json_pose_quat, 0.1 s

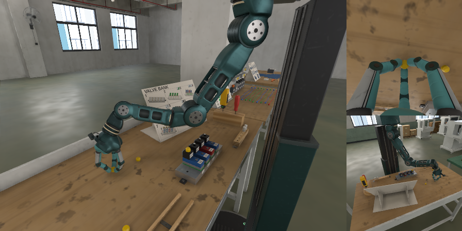R 514 268 36, -1 0 -100, -59 -81 1, 15, tips 0 -15 152, 14 8 152, -14 8 152. Base. Camera 98 717 493, 31 -87 -38, -94 -34 1
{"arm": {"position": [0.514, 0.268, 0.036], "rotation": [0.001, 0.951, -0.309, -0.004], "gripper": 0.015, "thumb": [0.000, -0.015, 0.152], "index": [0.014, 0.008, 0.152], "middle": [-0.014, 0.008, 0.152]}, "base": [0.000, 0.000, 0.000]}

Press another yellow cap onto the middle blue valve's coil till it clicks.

{"arm": {"position": [0.508, 0.268, 0.039], "rotation": [0.000, 0.951, -0.309, 0.000], "gripper": 0.000, "thumb": [0.000, -0.007, 0.148], "index": [0.004, 0.002, 0.146], "middle": [-0.004, 0.002, 0.146]}, "base": [-0.047, 0.000, 0.001]}
